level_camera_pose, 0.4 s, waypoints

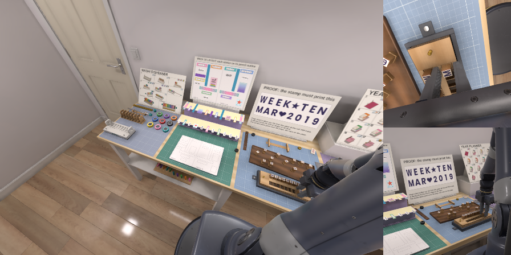R 511 642 198, 0 100 1, -37 1 -93, 24. Base. Camera 686, 0 72 69, 100 0 0
R628661299500600501463501407024 B500500500

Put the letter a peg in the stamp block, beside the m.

R628655301500600501455501410024
